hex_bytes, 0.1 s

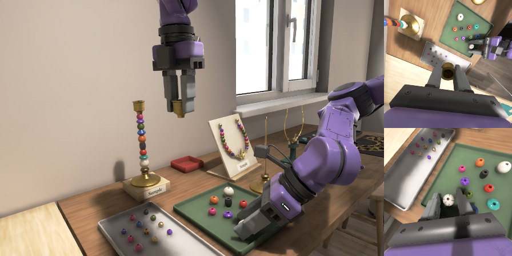R 94 307 454, -67 71 22, 31 0 95, 41. L -27 64 506, 0 100 0, 82 0 -58, 30. Base. Camera 332, -1 22 98, 100 5 0

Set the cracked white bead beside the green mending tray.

8517FF7AE800800800916800800800800800800FFF800800800
